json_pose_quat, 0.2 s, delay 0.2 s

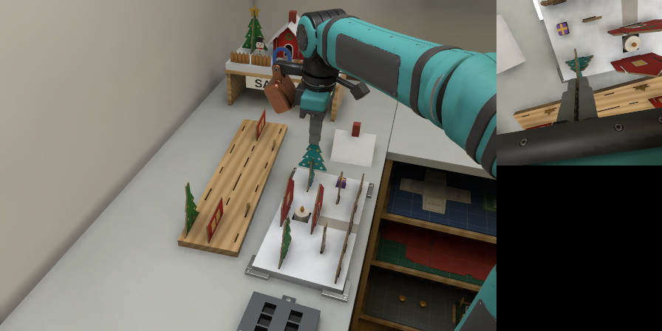R 503 -176 965, 0 0 -100, -49 87 0, 2. Camera -29 444 1497, 62 -51 -60, -64 -77 -1
{"arm": {"position": [0.503, -0.176, 0.965], "rotation": [0.000, 0.256, -0.967, -0.001], "gripper": 0.002}}

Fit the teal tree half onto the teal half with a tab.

{"arm": {"position": [0.503, -0.175, 0.962], "gripper": 0.000}}
